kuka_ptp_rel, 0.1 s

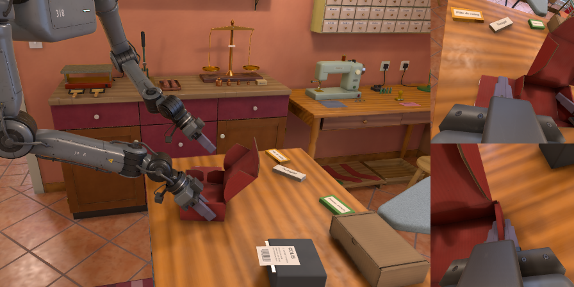R joints -5 5 -30 79 17 -31 10, 481 -96 26, 68 9 -73, 12 -99 -1, 14. L joints -5 35 -48 104 23 -41 50, 440 185 104, 73 -6 -68, 10 -98 20, 0. Torso joints 671. Base. Camera 596 -900 624, -12 90 -42, 99 14 2

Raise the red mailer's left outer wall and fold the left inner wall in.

R: PTP_REL {A1 -0.02, A2 0.05, A3 0.03, A4 0.05, A5 -0.03, A6 -0.02, A7 0.00}
R: GRIP(12.5)
L: PTP_REL {A1 0.37, A2 -1.02, A3 1.11, A4 1.00, A5 -3.87, A6 -5.07, A7 1.09}
L: GRIP(0.4)
